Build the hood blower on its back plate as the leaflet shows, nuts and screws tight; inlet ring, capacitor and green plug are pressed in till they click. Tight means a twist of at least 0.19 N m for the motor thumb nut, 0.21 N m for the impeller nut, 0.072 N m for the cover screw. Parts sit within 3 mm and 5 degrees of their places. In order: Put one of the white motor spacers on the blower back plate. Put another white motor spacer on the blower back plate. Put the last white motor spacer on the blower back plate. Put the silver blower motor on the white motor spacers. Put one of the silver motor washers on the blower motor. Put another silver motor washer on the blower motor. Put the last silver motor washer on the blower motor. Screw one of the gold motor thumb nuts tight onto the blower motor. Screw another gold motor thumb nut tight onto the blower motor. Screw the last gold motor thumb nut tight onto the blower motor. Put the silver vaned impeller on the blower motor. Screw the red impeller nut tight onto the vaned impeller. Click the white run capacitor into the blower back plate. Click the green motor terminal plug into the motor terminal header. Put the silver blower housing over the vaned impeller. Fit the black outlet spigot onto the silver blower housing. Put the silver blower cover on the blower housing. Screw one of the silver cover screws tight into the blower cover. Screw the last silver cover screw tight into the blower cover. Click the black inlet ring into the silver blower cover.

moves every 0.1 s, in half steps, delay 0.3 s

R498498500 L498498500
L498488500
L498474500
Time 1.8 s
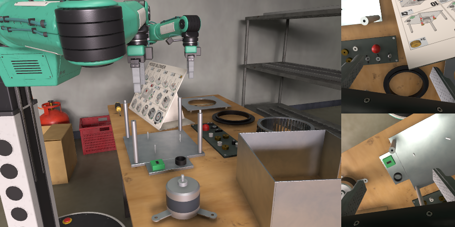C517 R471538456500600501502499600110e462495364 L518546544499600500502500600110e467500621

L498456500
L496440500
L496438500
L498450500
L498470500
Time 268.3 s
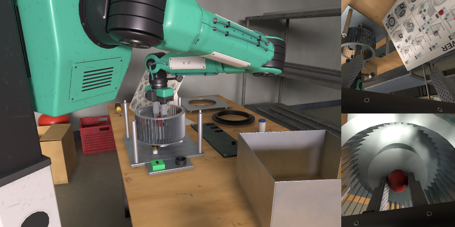C517 R484578488500600501558501418031e561516436 L437512571556580476557484581110e328497543

R500498496500566502500
R500498496500524500500
R500498496500504500500
hold
R500498496500498500510
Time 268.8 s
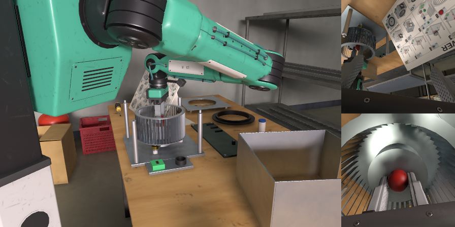C517 R484578489500600501473501404031e559524433 L437512571556580476557484581110e328497543

R500498496500498500508
R500498496500492500500
R500500498500456500500
R500500498500414500500
R500498498500394500500e509462513
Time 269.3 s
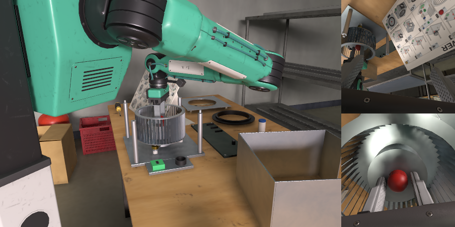C517 R484578488500600501471500404039e559524433 L437512571556580476557484581110e328497543

R500498498500390500500
R500498498500390500500
R500498496500390500500
R500496498500390500500e505464512
R500498496500390500500
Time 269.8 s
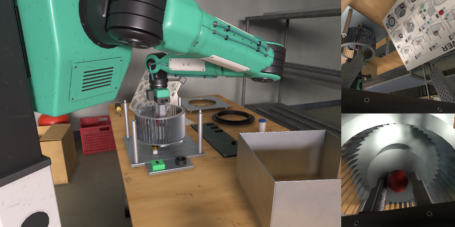C517 R484578488500600501541501409039e561517435 L437512571556580476557484581110e328497543

R500498498500390500500
R500498498500390500500
R500498498500392500500e501468510
R500498498500390500500
R502498498500390500500
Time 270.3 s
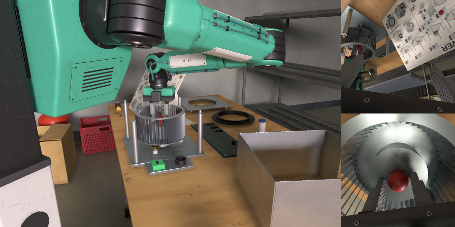C517 R484578488500600501599500487039e562509438 L437512571556580476557484581110e328497543

R500498496500390500500
R500498498500390500500e499470510
R500498496500390500500
R500498498500390500500
R500498498500390500500
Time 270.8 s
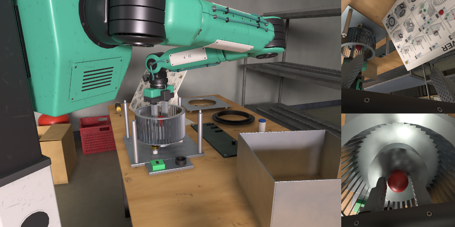C517 R484578488500600501564500577039e562502440 L437512571556580476557484581110e328497543

R500498498500390500500e493474512
R500498496500398498500
R500498498500434498500
R500498498500474500500
hold
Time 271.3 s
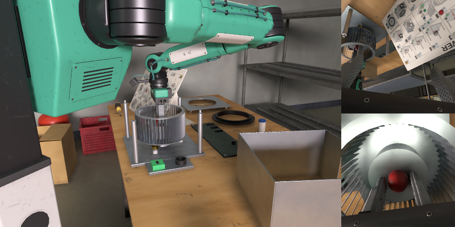C517 R484578488499600501470499595039e561494443 L437512571556580476557484581110e328497543

hold
R500500496500500500492
hold
R500498498500500500492
hold
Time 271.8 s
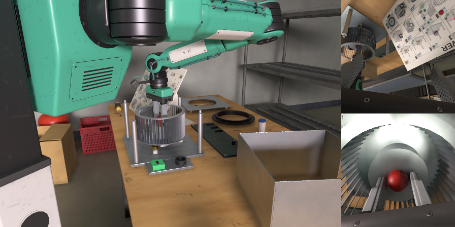C517 R484578488499600501443499582039e560492443 L437512571556580476557484581110e328497543

R500498498500508500492
R500498498500542500500
R500498498500578500500
R500498496500594500500
R500498496500598500500e502520494
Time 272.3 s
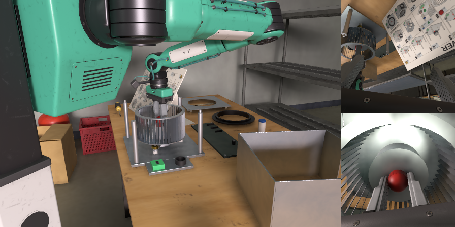C517 R484578488499600501445499583031e560492443 L437512571556580476557484581110e328497543

R500500496502600502500
R500500496502602502500
R500500496500602500500
R500500496500602500500e498522496
R500500496500600500500
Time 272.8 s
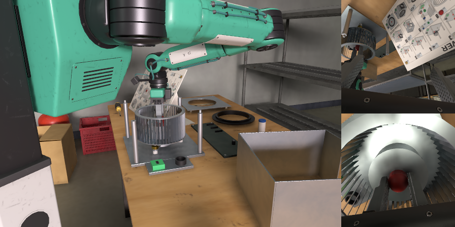C517 R484578488499600501520499598031e561498442 L437512571556580476557484581110e328497543

R500500496502600500500
R500500496502602500500
R500500496500596500500
R500500498500562500500
hold
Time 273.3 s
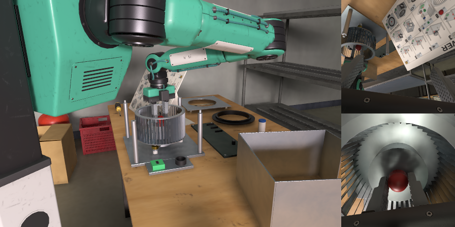C517 R484578488499600501593500536031e562506439 L437512571556580476557484581110e328497543

R500500498500506500500
hold
hold
R500500498500520500500
R500500498500536500500e500504500
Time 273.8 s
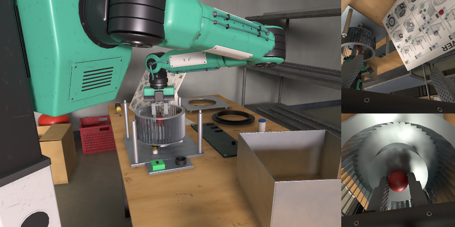C517 R484578488499600501600501501031e562508438 L437512571556580476557484581110e328497543

R500498496500528500500
hold
hold
hold
hold
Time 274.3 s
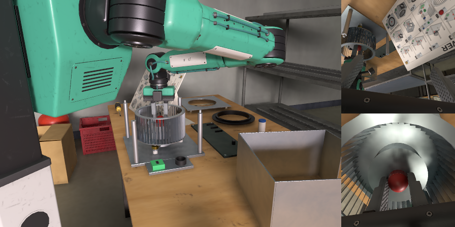C517 R484578488499600500599501485031e562509438 L437512571556580476557484581110e328497543

R500498496502504500510
R500498496502504500509
R500498498500502500500
hold
hold
hold
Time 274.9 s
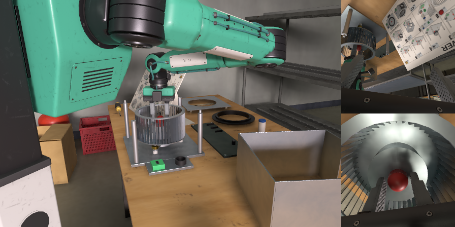C517 R484578488499600501598501483040e562509438 L437512571556580476557484581110e328497543

hold
R500482496500500500511
R500462496
R500436498
R504420500
R528414506
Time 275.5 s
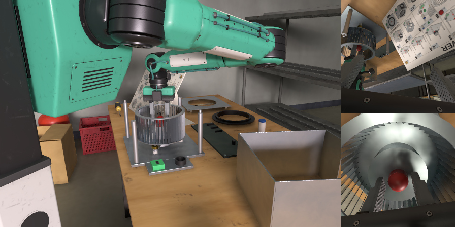C517 R484577488500600501598501482051e562508438 L437512571556580476557484581110e328497543

R553428512
R583464518
R601500521
R609520524
R606526526
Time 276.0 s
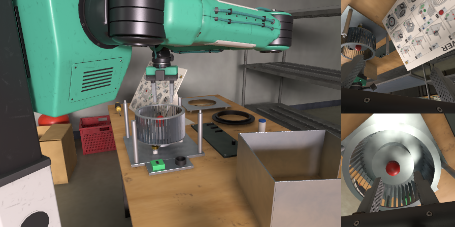C517 R489558490500600501598500483051e565498435 L437512571556580476557484581110e328497543

R604526525e517502461
R605526523e512500469
R607524524e510504473
R607526524500500500500e508506478
R606526526
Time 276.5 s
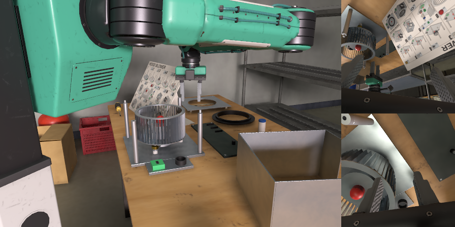C517 R516562497499600500598501483051e572498422 L437512571556580476557484581110e328497543

R606524526
R607524524
R605524523
R605524523500500498500
R604524525
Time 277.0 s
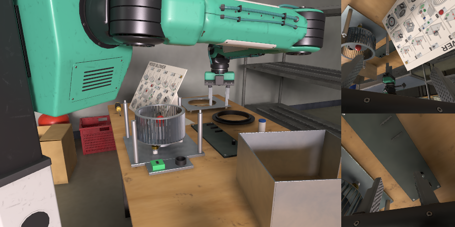C517 R545569505499600500598501483051e574499417 L437512571556580476557484581110e328497543

R604524527
R602524527
R595522523
R583520520
R559522514
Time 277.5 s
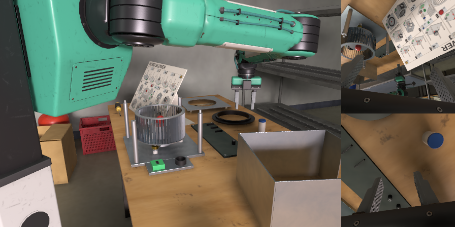C517 R573576512500600499598500483051e572502420 L437512571556580476557484581110e328497543

R530522508
R510514503
hold
R498500498
hold
